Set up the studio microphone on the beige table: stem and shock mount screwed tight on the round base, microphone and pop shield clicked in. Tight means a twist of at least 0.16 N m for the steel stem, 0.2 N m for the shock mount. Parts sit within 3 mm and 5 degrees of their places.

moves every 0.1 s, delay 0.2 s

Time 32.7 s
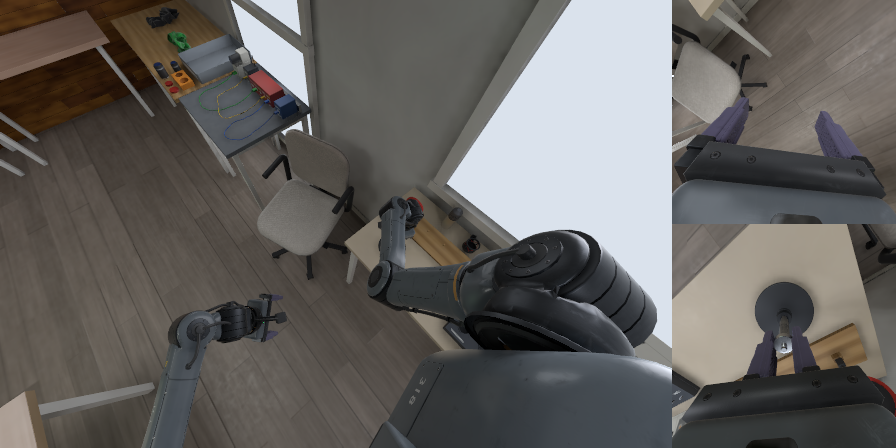C563 R565737353501600500480500598025e532646285 L454704274525595519489522403094e429631189

R500500501501554500500
R500500501501555500500
R500500500501551500512
R499500500500531500500
R499500500500510500500
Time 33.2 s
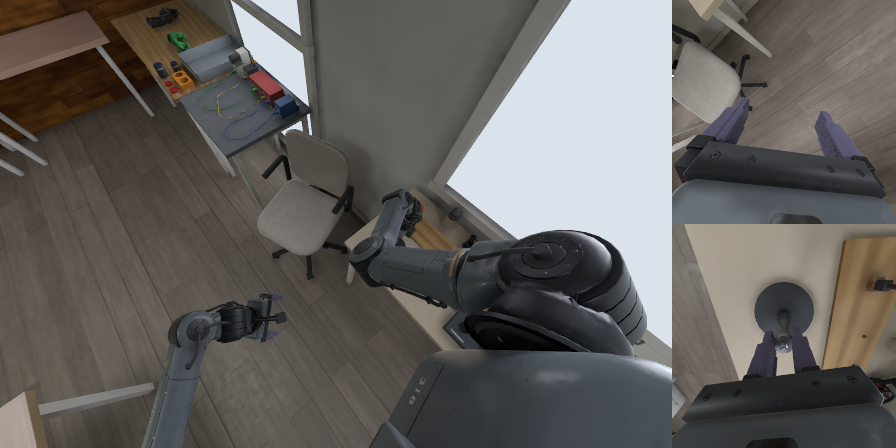C563 R565737353500600500575500566025e523637297 L454704274525595519490522403094e429631189

hold
hold
hold
R501500501500497500500
R501500501500477500500
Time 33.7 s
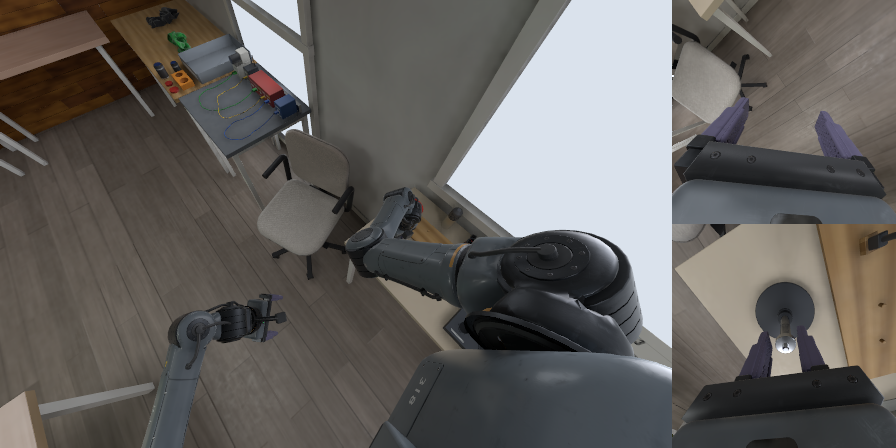C563 R564737353500600500590500544037e521635300 L454704274525595519490522403094e429631189

R501500500500456500500
R501501499500448500500
R500500500500447500500
R500500500500447500500
R500500500500446501500
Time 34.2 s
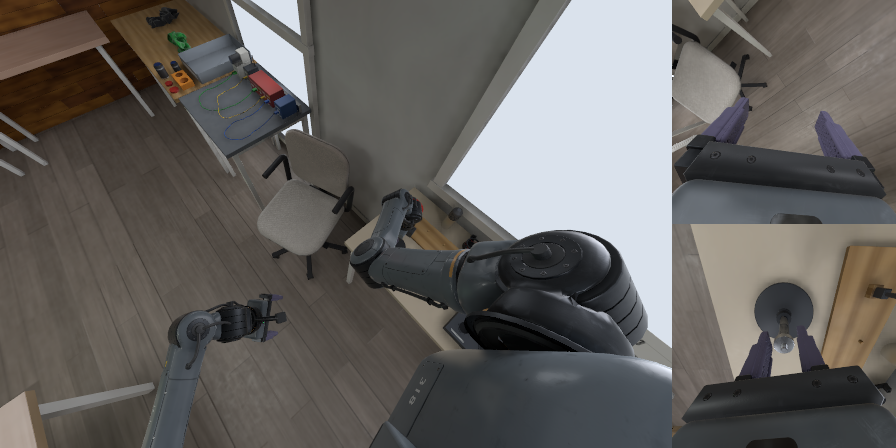C563 R565737353500600500553500584037e524640294 L454704274525595518489522403094e429631189

R500500500500446501500
R500500500500447500500
R500501500500447500500
R500501500500447501500
R501500500501447501500
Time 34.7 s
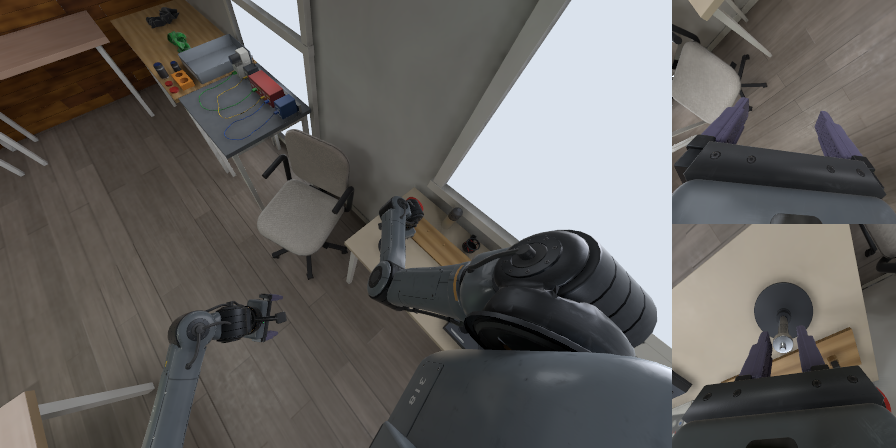C563 R565737353500600500454500589037e535648283 L454704274525595518489522403094e429631189

R500500500501447500500
R500500500500446500500
R500500500500447501500
R501499501500447501500
R500499501500447500500
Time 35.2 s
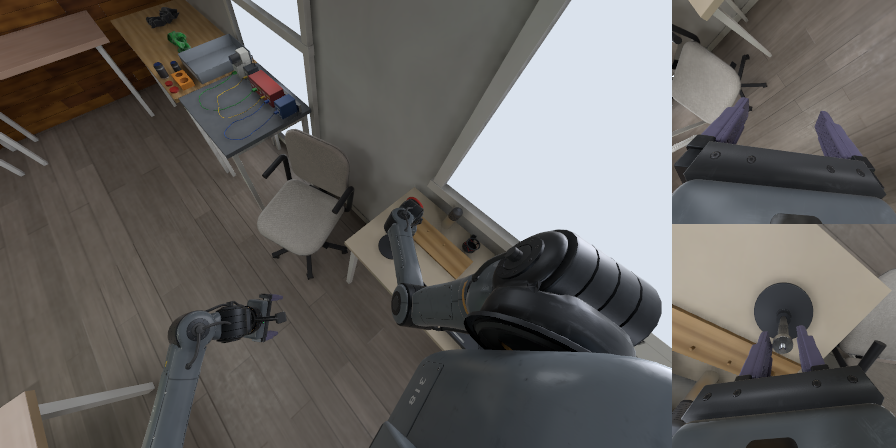C563 R565737353501600500400501505037e549653272 L454704274525595518489522403094e429631189

R500499501501447500500
R500500500501447501500
R501500500500447501500
R501500501500447500500
R500500501500447500500
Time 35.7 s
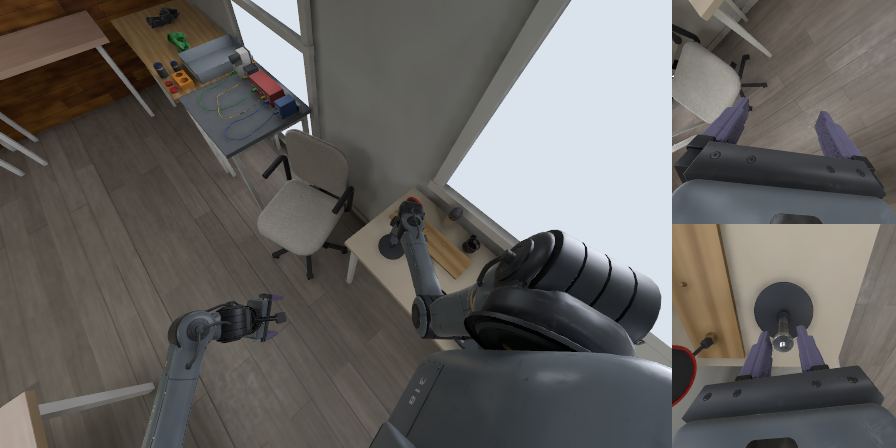C563 R564737353500600500445500417037e560654267 L454704274525595518489522403094e429631189

R500500500500447501500e513499503
R500500500500447501500
R500500500500447500500
R500500500500447500500
R500500500500447501500e518497511
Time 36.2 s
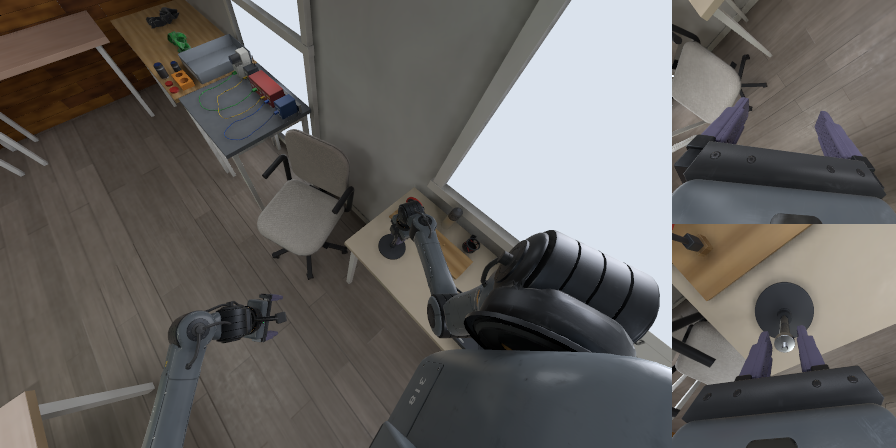C563 R565737353500600500544500410037e570654268 L454704274525595519489522403094e429631189

R500500501499447501500
R500500500499451500500
R500499501500470500500
R500500500500490501500
R499501499
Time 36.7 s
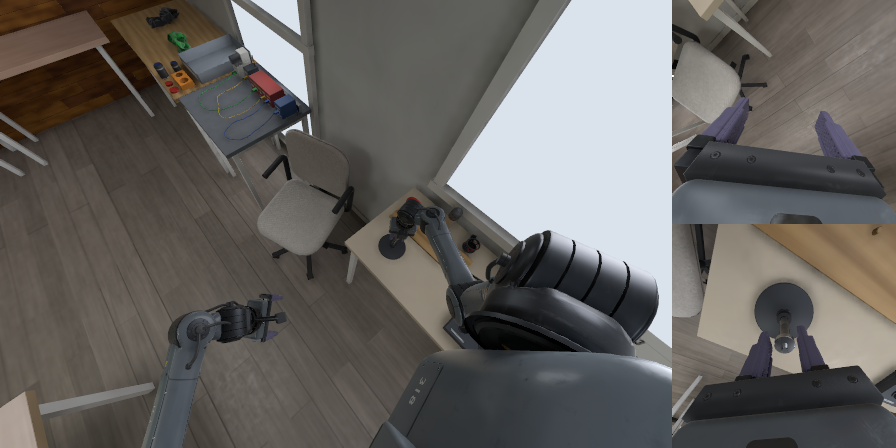C563 R565737353501600500599499489037e582652275 L454704274525595519490522403094e429631189

R499500500500501500477
R500500500
hold
hold
hold
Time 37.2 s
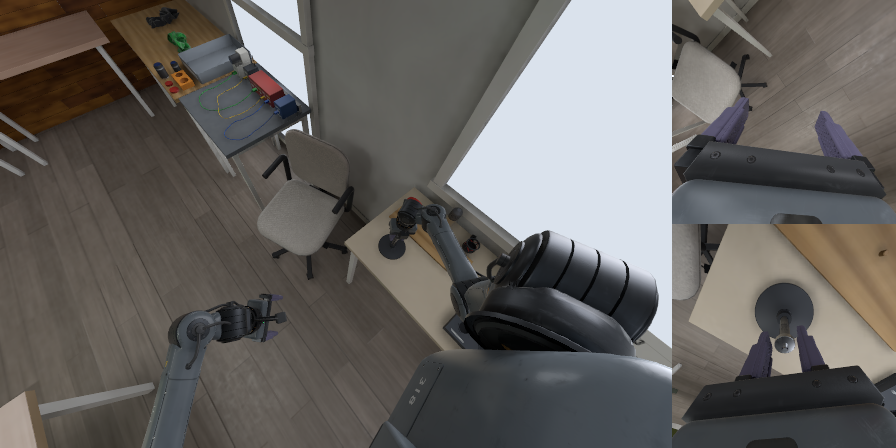C563 R565737353500600500600500498037e583651275 L454704274525595519490522403094e429631189

hold
hold
hold
R500500500500522501500e486504492
R500500501500543501500
R499500501500550500500
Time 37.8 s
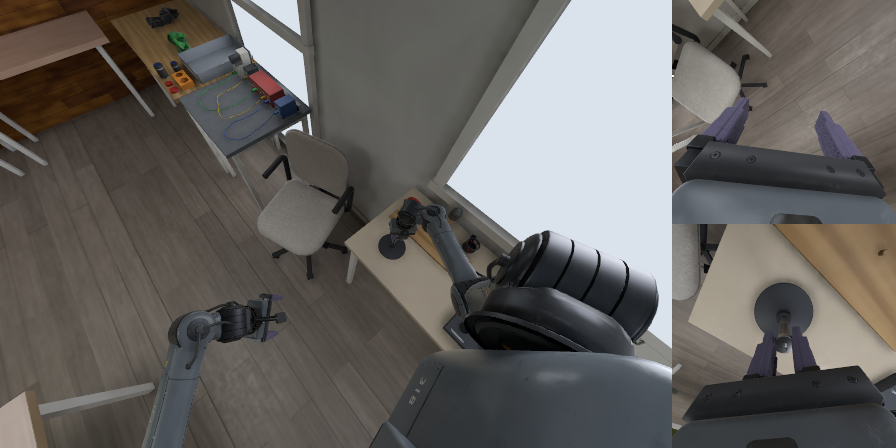C563 R565737353500600500600500493025e583651275 L454704274525595519490522403094e429631189

R499500500500551500500
R499500500500551500500
R499500501500551500500e478503491
R499500501500551500500
R499500501501551500500
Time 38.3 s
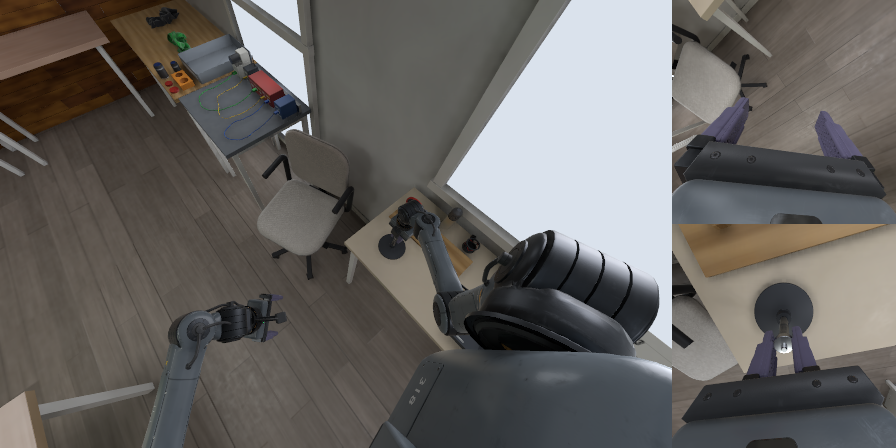C563 R565737353500600500551500414025e572654269 L454704274525595518490522403094e429631189

R499500501501551500500
R499500501501551501500
R499500501501551501500
R499500501500551500500
R499500501500551500500
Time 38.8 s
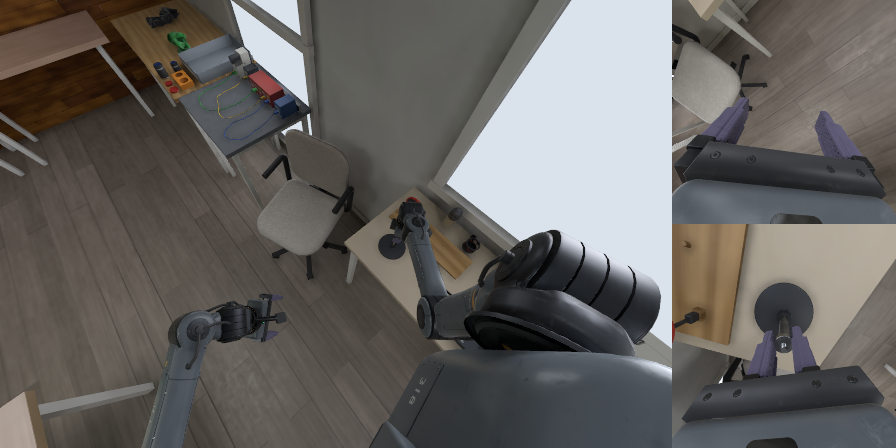C563 R565737353500600500457500410025e562654267 L454704274525595519489522403094e429631189

R499500501501551500500e479498508
R499500501501551500500
R499500501500551500500
R499500501500550501500
R499500501501551501500
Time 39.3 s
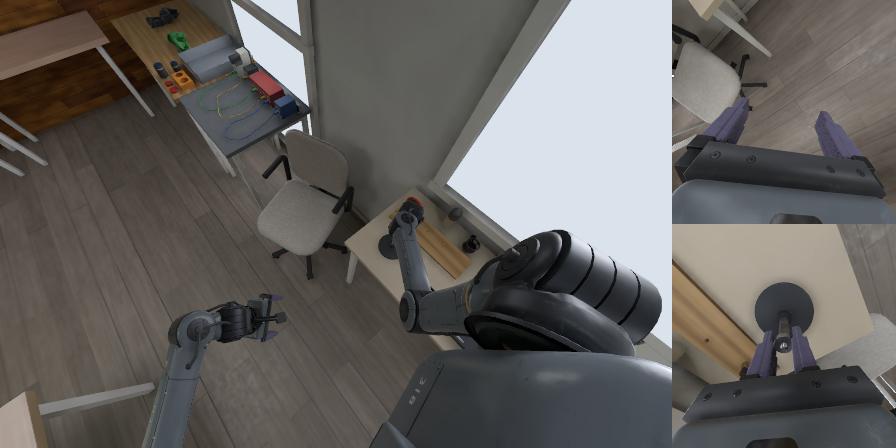C563 R565737353501600500401501485025e552654270 L454704274525595519489522403094e429631189

R499500501501551500500
R500500501500551501500
R500500501500551501500
R500500501501551500500
R500500501501551500500
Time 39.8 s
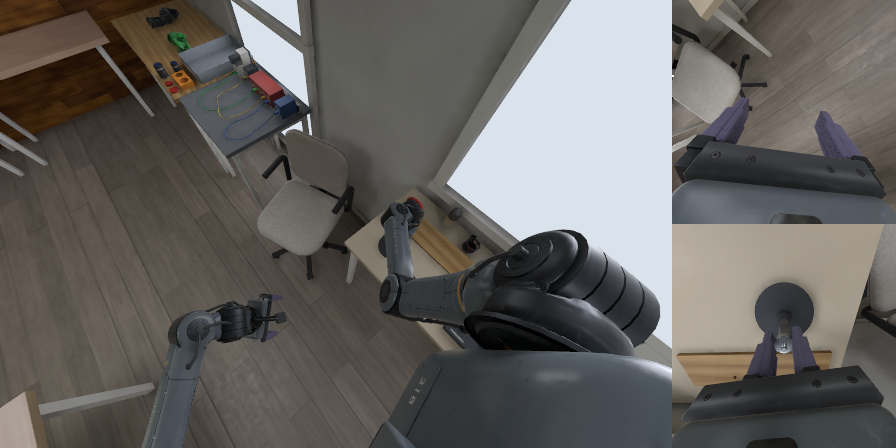C563 R565737353500600500432500573025e540651278 L454704274525595519490522403094e429631189

R500500501501551500500
R500500501501551500500
R500500501501549500500
R500501501501539501500
R500502501500529501500
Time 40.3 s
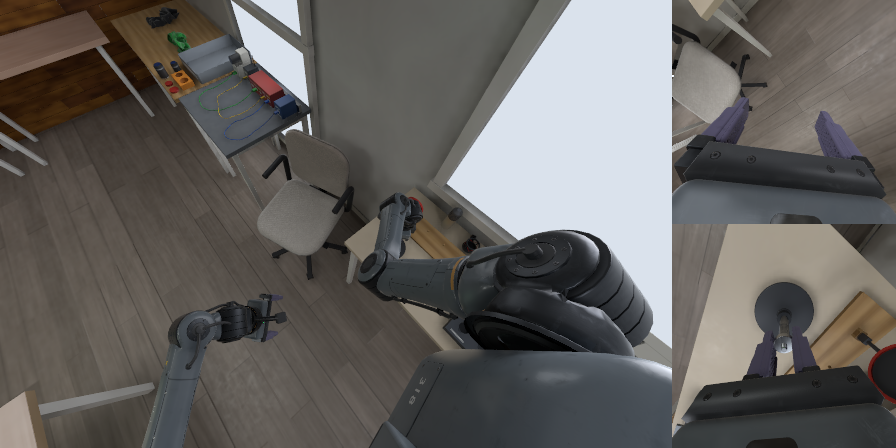C563 R565738353500600500523500597025e528644289 L454704274525595519489522403094e429631189

R500502500500525500500
R500502500500525500500
R500502500500525500500
R500502500500524500500
R500502500500525500500
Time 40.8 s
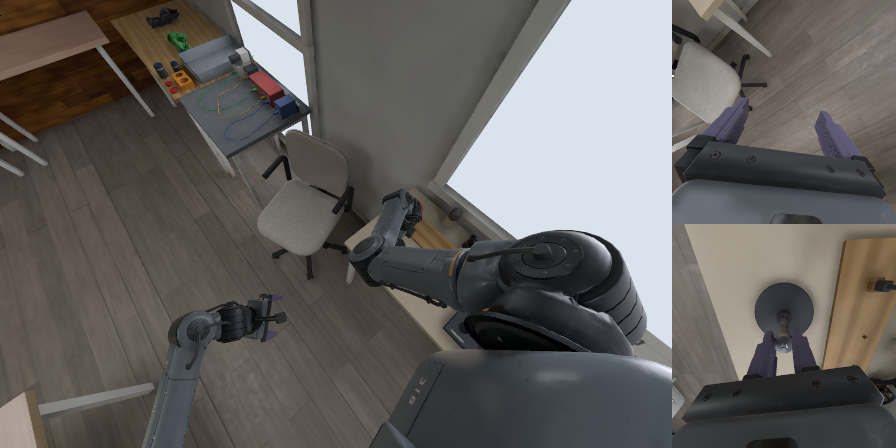C563 R565738353500600500570500571025e523638296 L454704274525595519490522403094e429631189

R500502500500524500500
R500502500500515500500
hold
hold
R500500499500500500500
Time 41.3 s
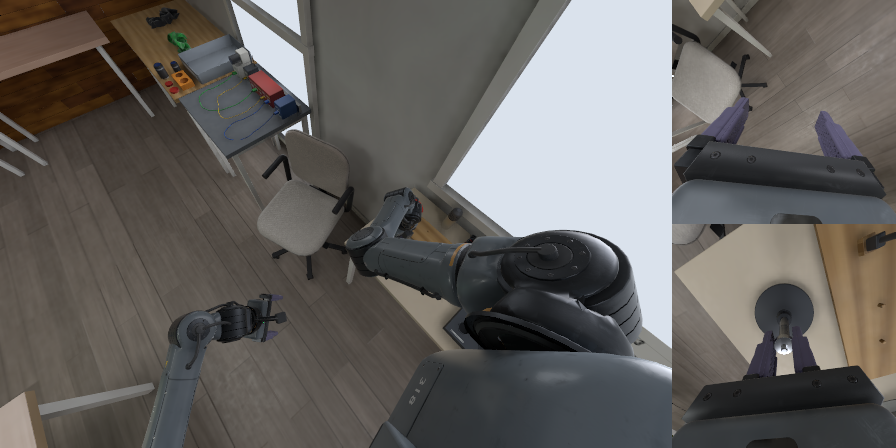C563 R565738353500600500591500543025e521635301 L454704274525595519490522403094e429631189

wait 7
R500500499500500500513
hold
hold
hold
hold
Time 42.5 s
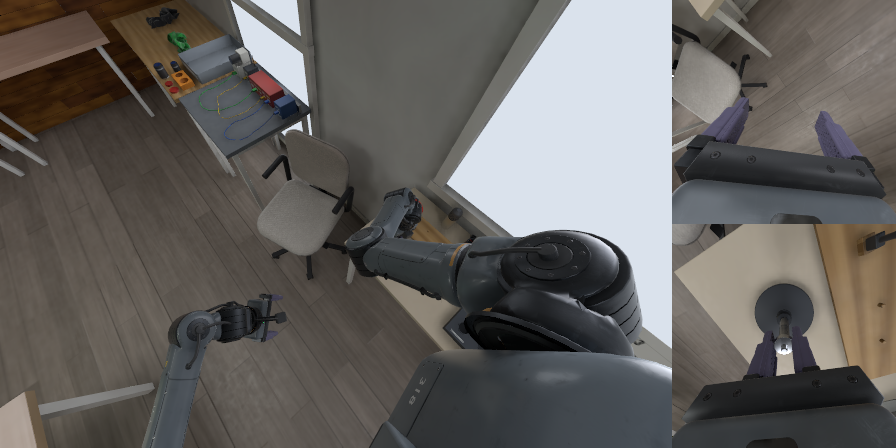C563 R565738353500600501591500543024e521635301 L454704274525595519489522403094e429631189

hold
hold
R500500501
hold
hold
R501498500500501500500
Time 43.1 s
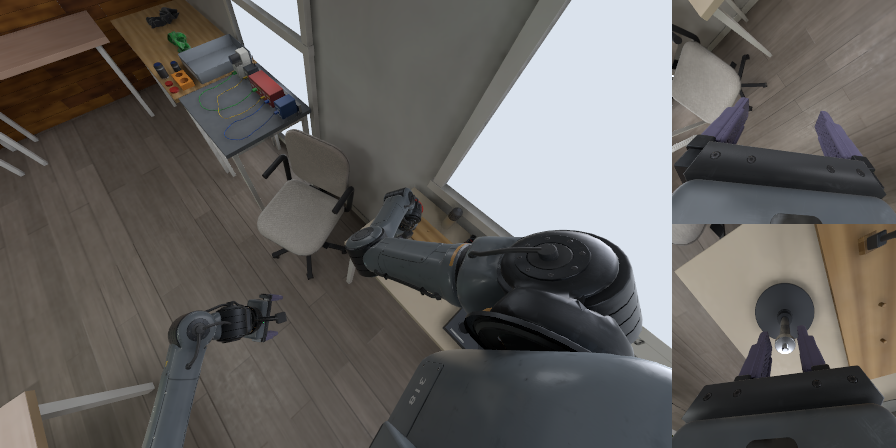C563 R564738353500600500591500542037e521635301 L454704274525595519490522403094e429631189

R501489500500505500500
R502479500500510499500
R508473500501514496500
R517474499502517491506
R528486497504517486500
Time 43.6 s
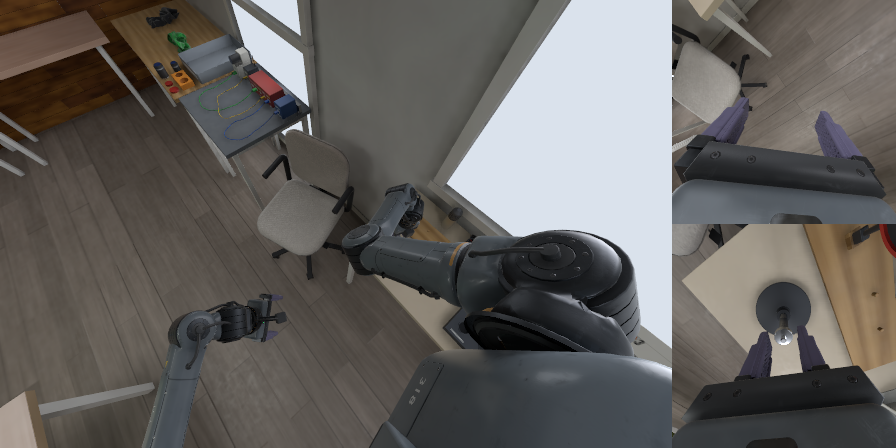C563 R565731353501600501595498532037e518633301 L454704274525595519489522403094e429631189

R538499497506516482511
R546507495508516480500
R549508495511516481509
R552508495513516483500
R554509495515517485506
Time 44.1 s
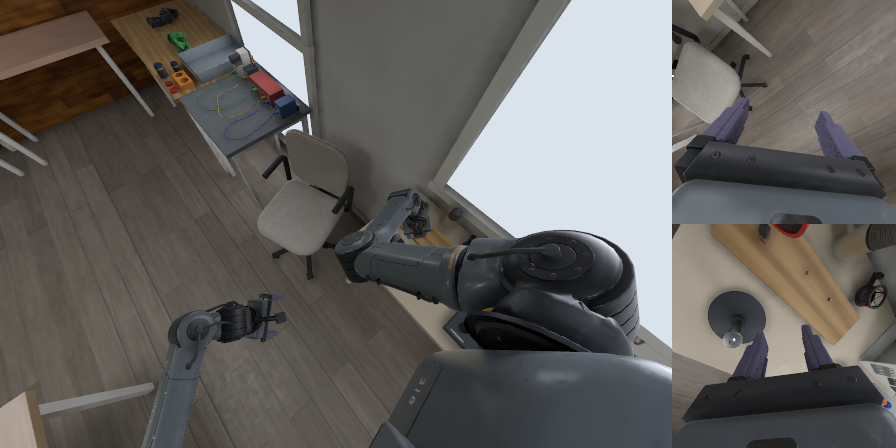C563 R585728351532594507595468499054e514632297 L454704274525595518489522403094e429631189

R555509495517517489500
R554510495518515493506
R553510495519514498500
R552510495520514502506
R552511496519514506500
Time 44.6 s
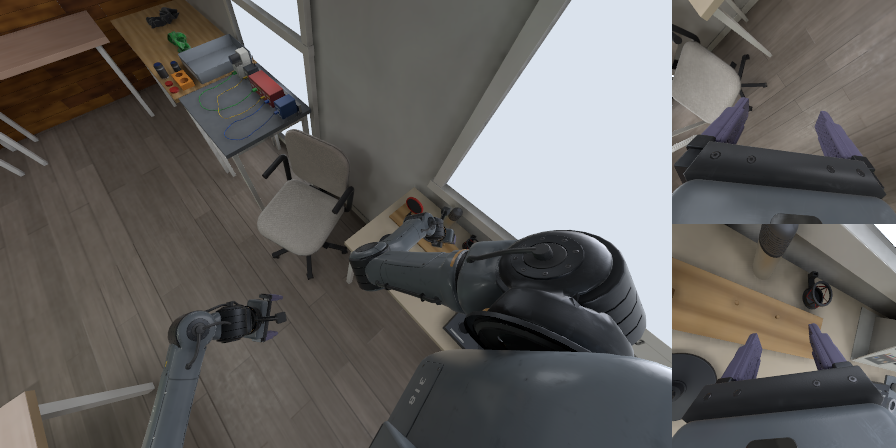C563 R614732349555582519580456459067e522639293 L454704274525595519489522403094e429631189

R551512496519513511505
R548513497518511515500e547514503
R542515498516509517500e551513499
R530516502510505512500e544508502
R517516507504502505500
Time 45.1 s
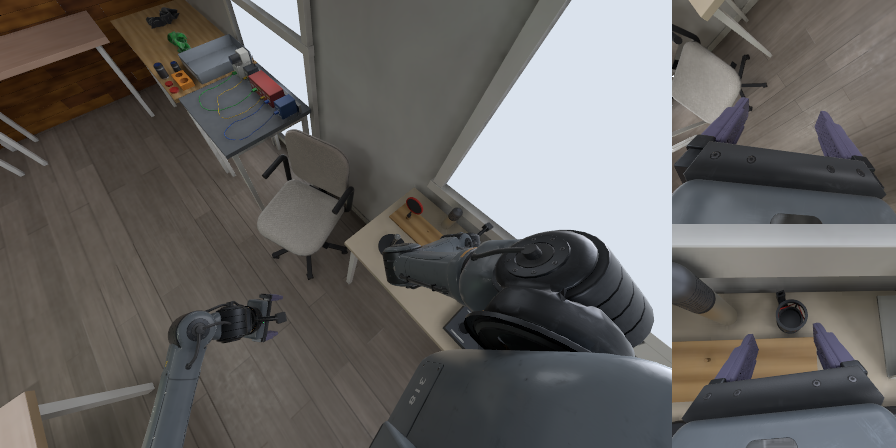C563 R642739346546582535570490430078e543646296 L454704274525595519489522403094e429631189

R506511505
hold
hold
hold
hold
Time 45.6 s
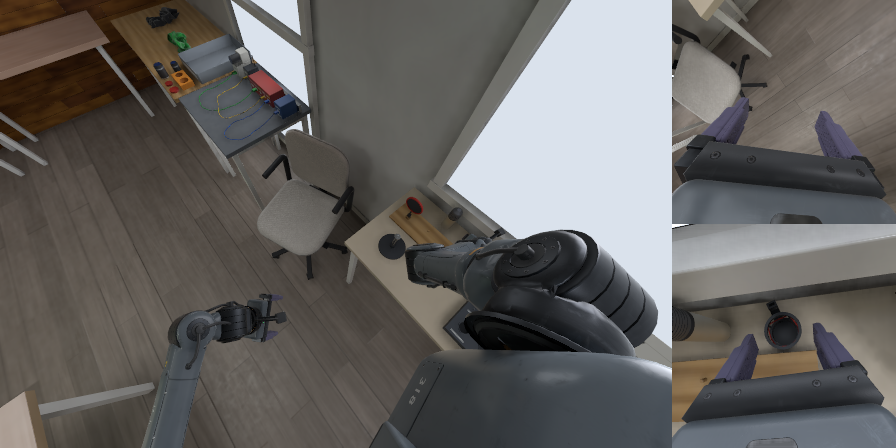C563 R649744348541583539568500427078e557648297 L454704274525595519490522403094e429631189

hold
hold
R499501500
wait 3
R504507504500499501497
R507514508
R509515508
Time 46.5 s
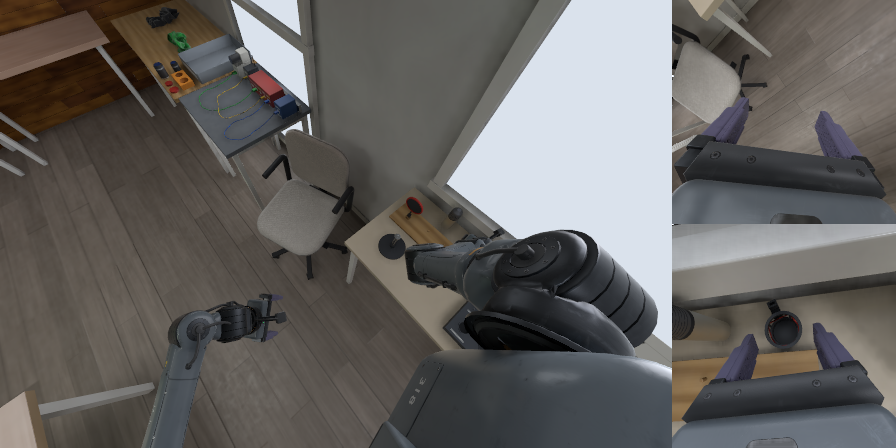C563 R648745348541583539568500427078e557648297 L454704274525595519489522403094e429631189

R507514507
R504509504500500500494
hold
hold
R499500500500500500476
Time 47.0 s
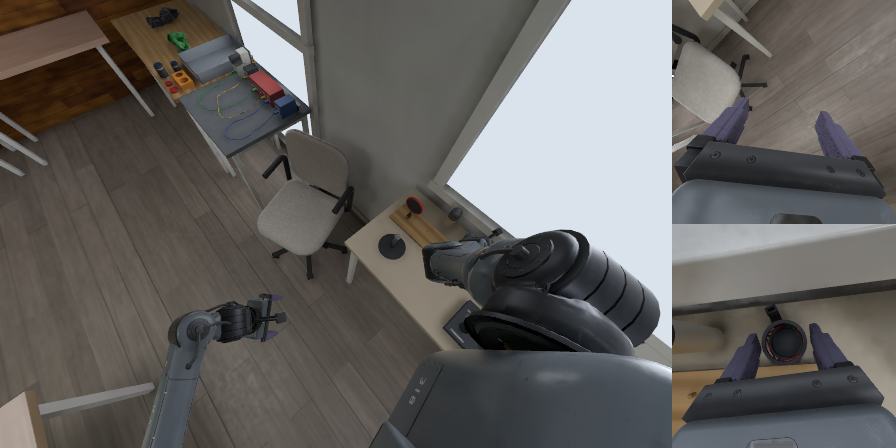C563 R652752352540583539569501428069e568648298 L454704274525595519490522403094e429631189

R500500500
hold
hold
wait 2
R499489498
R496478496
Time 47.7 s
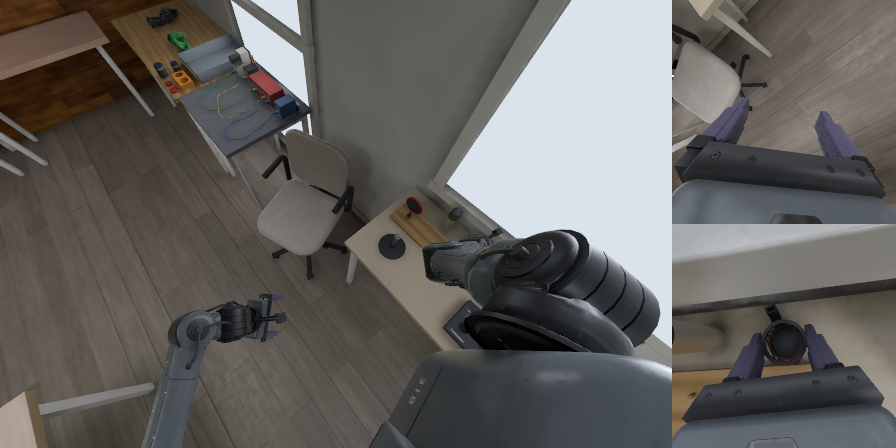C563 R652752352540583539569501428056e568648298 L454704274525595519490522403094e429631189

R487471491500502500500
R479469483500505501500
R471474475499508501500
R466480470499510501500e449491493
R462482470499512502500e450488492
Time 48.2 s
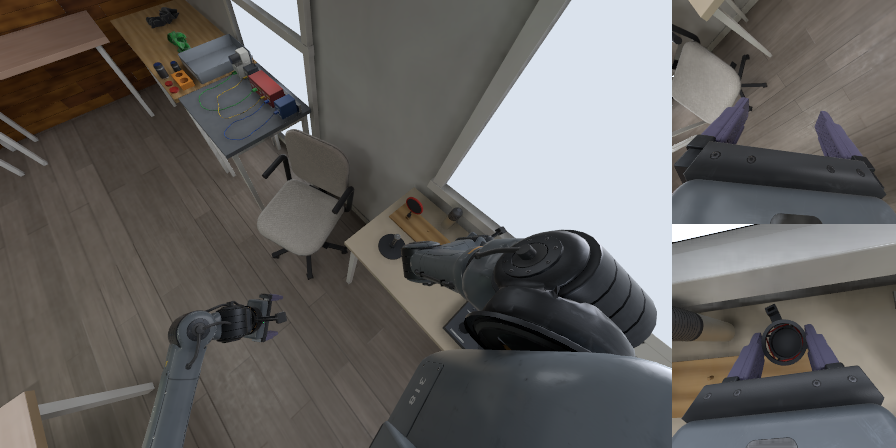C563 R646740347541583538566501425056e552647298 L454704274525595519489522403094e429631189

R461482472499513502500
R459481480499513501500
R456480487499513501500
R454479496499514501500
R454478503499514500500
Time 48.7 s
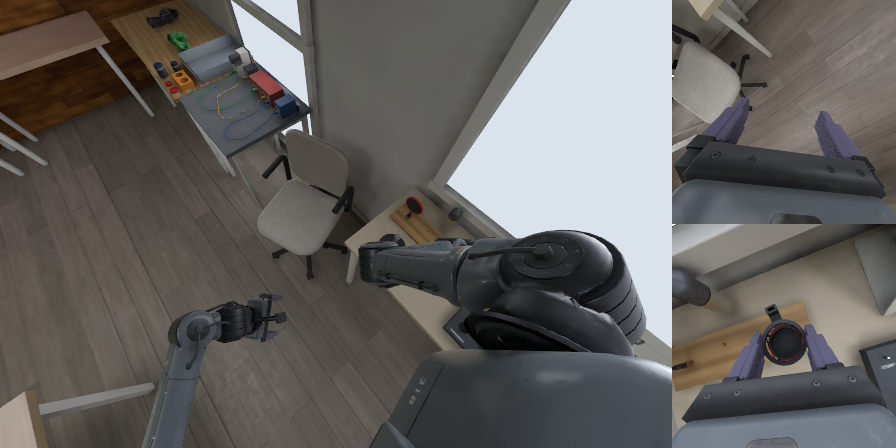C563 R625729332545585527548502412056e524639296 L454704274525595518489522403094e429631189

R455478510499514499500
R456479515499513499500
R457479519499512499500
R458479522499512499500
R458480522500512499500
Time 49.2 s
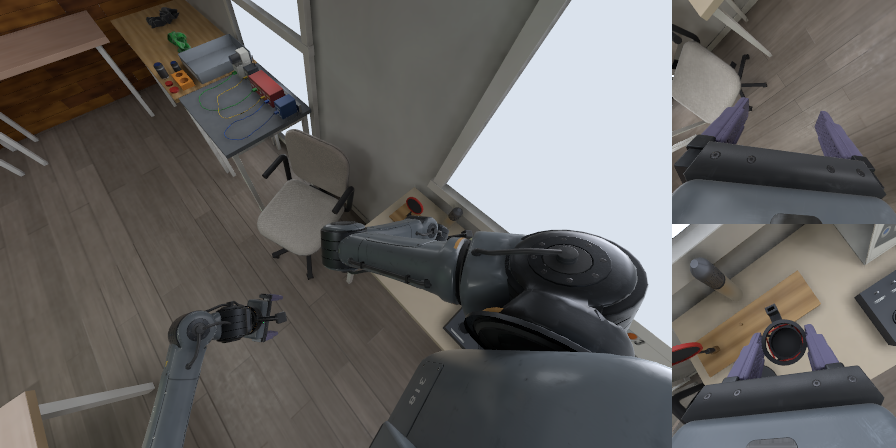C563 R600717335550585514524501403056e504620300 L454704274525595519489522403094e429631189

R459480523500512499500
R460483522500512498500
R463488521500511498500
R470502517500508498500
R478514513500506499500
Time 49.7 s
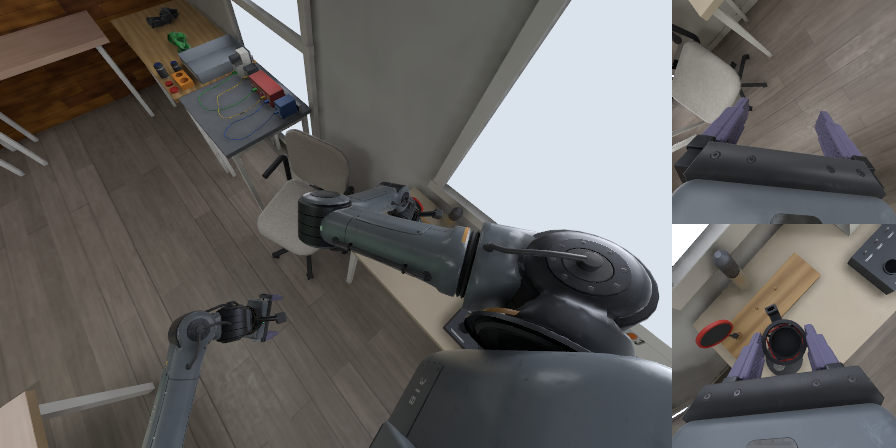C563 R577706347554584501502501400056e495602306 L454704274525595519490522403094e429631189

R487521506500504500500
R494522503
R498520501
R500516501
R500510500
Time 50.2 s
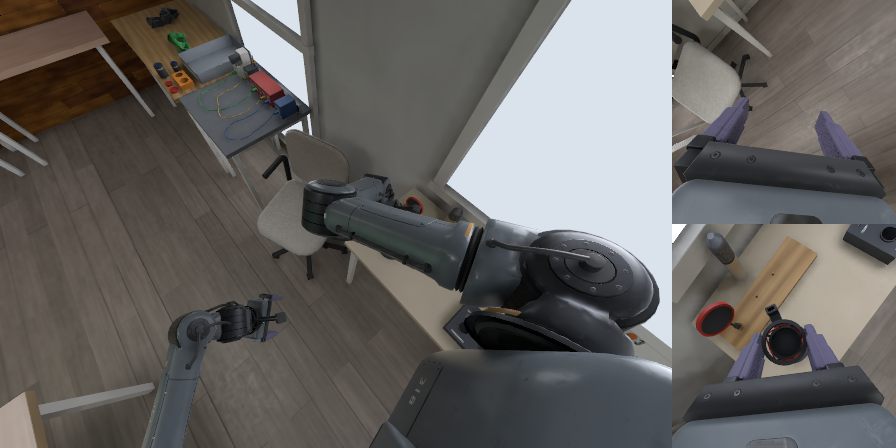C563 R567712353556583495491500400056e498602310 L454704274525595519490522403094e429631189

hold
hold
hold
R500502500500500499500
R499505500500500498500
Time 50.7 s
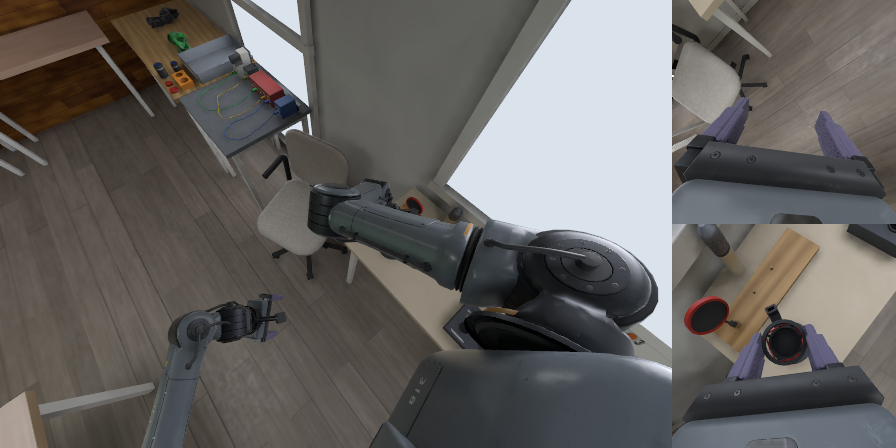C563 R567717353555583496491501400056e500605311 L454704274525595519489522403094e429631189

R500505500
R500504501
R500504501
R500504500
R500503500
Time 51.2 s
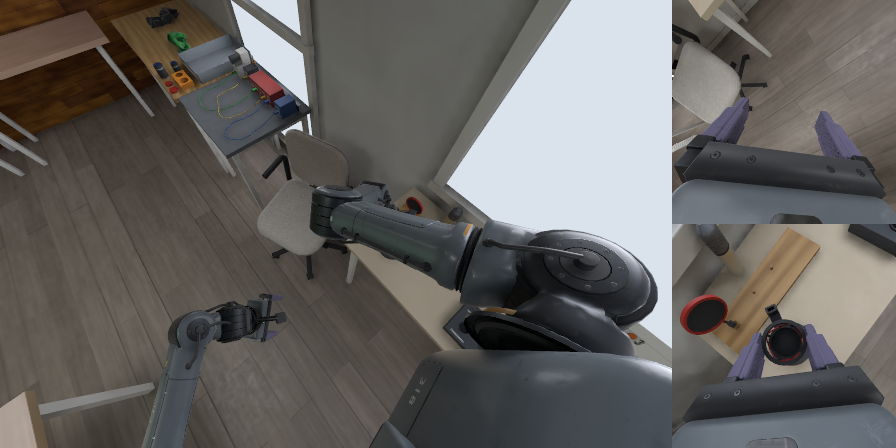C563 R566720353557582496491501400056e501606311 L454704274525595519489522403094e429631189

hold
hold
R500500500501508500500
R500500500501514500515
R500500500500510500500
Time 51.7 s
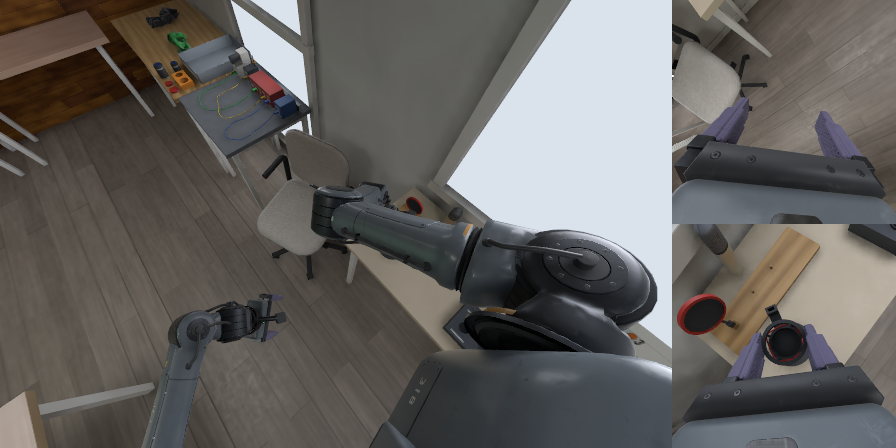C563 R567720353557582495490501401056e501607311 L454704274525595519489522403094e429631189

R499500501501504500500
hold
R500501500499497501500
R500501499490481509500
R499501499481464517500
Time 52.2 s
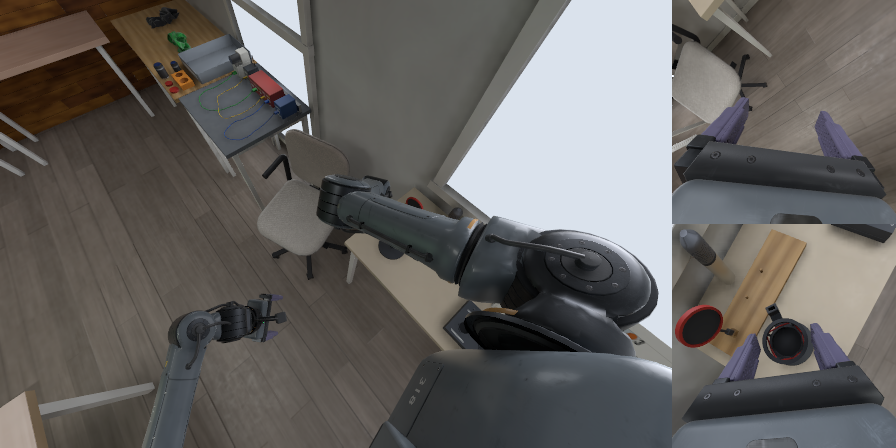C563 R566720353556582488478501403071e504605316 L454704274525595519490522403094e429631189

R499500501480456519500
R499500501482454520500
R499501500485452519500
R499501501488451518500
R498501500490451518500
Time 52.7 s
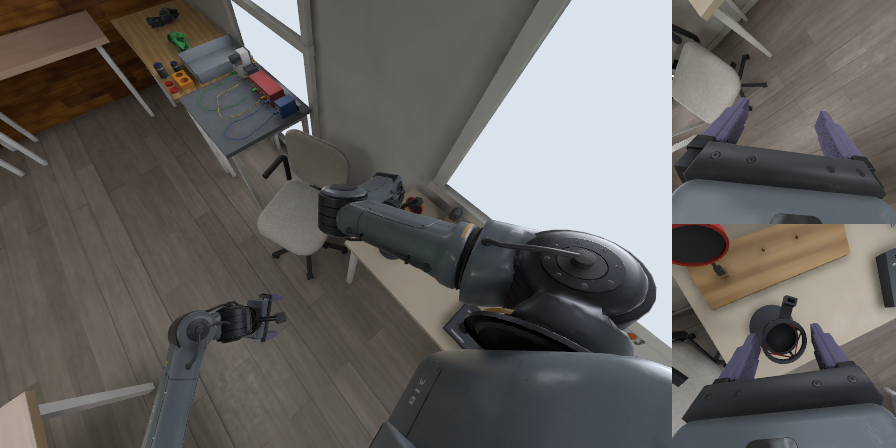C563 R566721353534594493552475418071e504609313 L454704274525595519489522403094e429631189

R499500500493450517500
R499500500497449517500
R498501500499449515500
R500500501500449509500
R500500501500449503500
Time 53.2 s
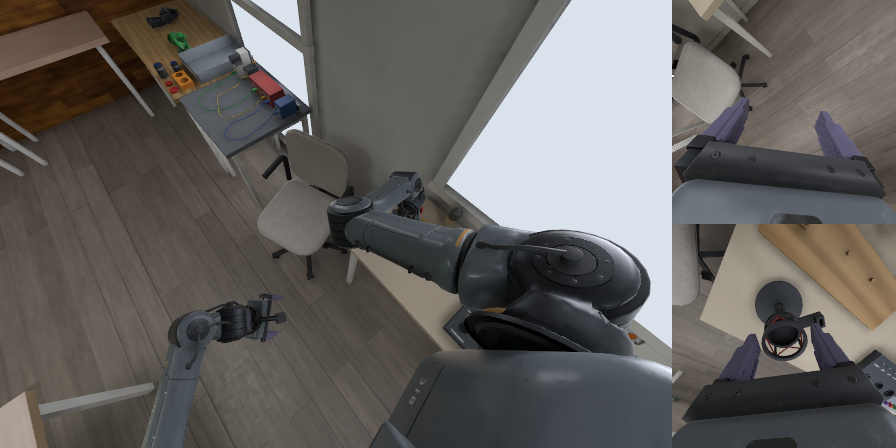C563 R565721353505600500600495501071e509618311 L454704274525595519489522403094e429631189

R499500499500448501500
R500501499500449500500
R501501500500449500500
R500500500500449500500
R500500500500449500500
